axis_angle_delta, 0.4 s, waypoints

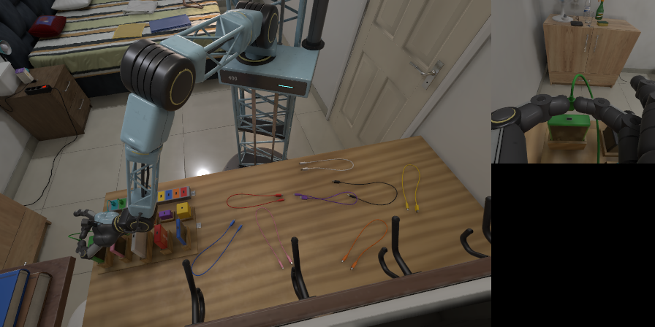R 840 -412 214, 42 -82 -38, -89 -46 2, 4, tips 0 -17 159, 30 92 177, 0 11 161, -30 92 177. Camera 904 252 1016, -54 -21 -81, -31 95 -4

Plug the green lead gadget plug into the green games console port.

position: 0.0 0.1 -0.9; rotation: -0.27 -0.84 0.47 1.1; gripper: 0.0; thumb: 0.0 1.1 -0.8; index: 0.0 0.1 0.0; middle: 0.0 -1.6 -1.0; ring: 0.0 0.2 0.0
